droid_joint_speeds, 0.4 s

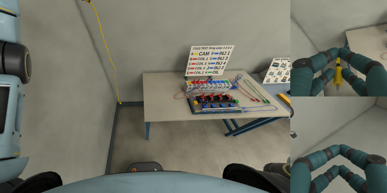R joints 43 71 -1 136 28 -10 105, 396 -172 1714, 51 60 61, -1 -71 70, 0, tips 19 -3 129, 19 6 130, -19 5 130, -19 -5 130. L joints 105 18 -38 59 51 -105 104, 634 189 1591, 65 -14 -74, -20 -98 0, 0, tips 19 5 131, 19 -6 131, -19 -13 132, -19 11 132. Torso joints 936. Base. Head -2 52. Camera 129 -4 1629, 61 -2 -79, -4 -100 0

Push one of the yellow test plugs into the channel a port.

[-0.06, 0.01, 0.06, 0.00, 0.01, 0.03, 0.01, 1.00, 0.000, 0.000, 0.000, 0.000, 0.000, 0.000, 0.000, 0.000, 0.000, 0.000, 0.000, 0.000, 0.01, -0.02, -0.01, -0.01, 0.00, 0.00, 0.01, 1.00, 0.000, 0.000, 0.000, 0.000, 0.000, 0.000, 0.000, 0.000, 0.000, 0.000, 0.000, 0.000, 0.000, 0.000, -0.018, 0.000, 0.00, 0.00]
